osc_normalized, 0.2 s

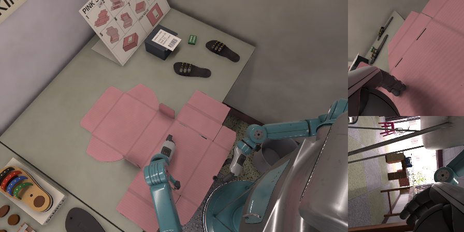R 277 -36 759, 50 49 -72, -37 87 33, 40, tips 15 19 125, 21 74 125, 4 74 125. L 500 26 813, 24 1 -97, -16 99 -3, 96, tips 14 15 122, 21 -105 124, 4 -107 125. Base. Camera 318 219 1818, 22 -32 -92, -85 -53 -1

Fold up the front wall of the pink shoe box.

[-0.017, -0.001, 0.185, 0.000, 0.000, 0.000, 0.17, 0.000, 0.000, 0.000, 0.000, 0.000, 0.000, 0.000, 0.000, 0.000, 0.000, 0.000, 0.000, 0.000, 0.000, 0.000, -0.91, -0.004, -0.007, 0.001, 0.000, 0.000, 0.000, 0.000, 0.000, 0.000, 0.000, 0.000, 0.000]
